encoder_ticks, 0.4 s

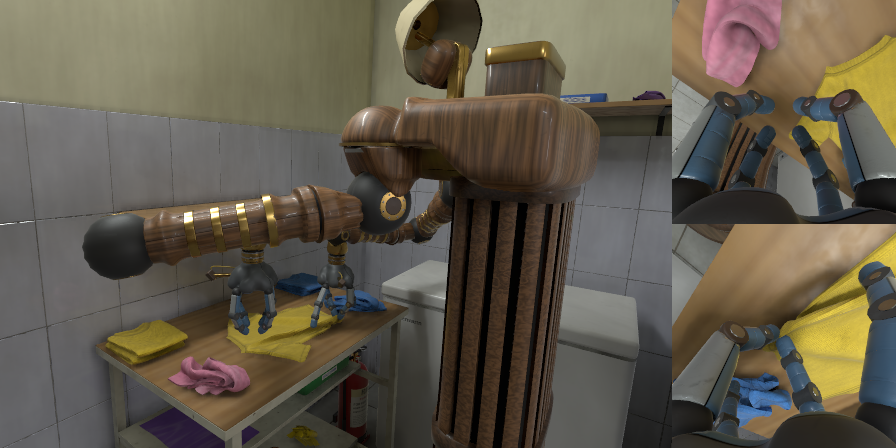R joints 57 65 -105 133 61 -97 78, 463 -158 50, 1 0 -100, 100 0 1, 0, tips 0 -21 180, 117 0 176, 2 -3 178, -117 0 176. L joints 58 83 -101 135 -103 87 78, 479 202 128, -1 0 -100, 100 0 -1, 40, tips 0 30 178, 30 0 179, 0 -30 179, -29 0 179. Torso joints 328. Base. Camera -290 898 592, 57 -80 -17, -81 -59 3
2693,2785,854,3557,2743,949,2931,0,0,-21,180,117,0,176,2,-3,178,-117,0,176,2710,2987,898,3581,877,3043,2930,40,0,30,178,30,0,179,0,-30,179,-29,0,179,328,0,0,2048

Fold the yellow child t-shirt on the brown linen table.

2696,2784,850,3562,2742,948,2933,0,0,7,162,117,0,176,0,-34,153,-116,0,177,2710,2987,899,3582,877,3044,2930,40,0,30,178,30,0,179,0,-30,179,-29,0,179,328,0,0,2048
